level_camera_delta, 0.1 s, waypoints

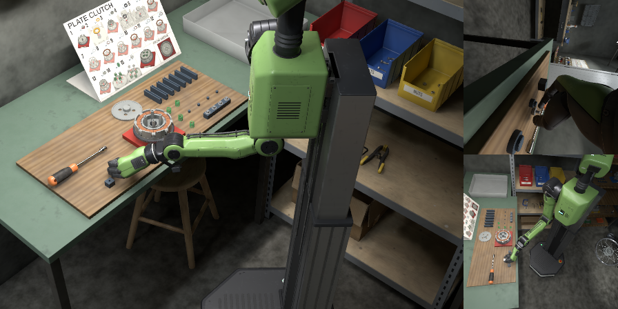R -317 1434 1440, -69 50 53, -61 0 -79, 9, tips 15 30 124, 15 64 125, 6 44 74, -10 40 66. Base. Camera 2317, 3 69 73, 100 -4 0

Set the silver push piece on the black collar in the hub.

R500499500499500499493t500505500i500496500m500500500r500500500 B500500500
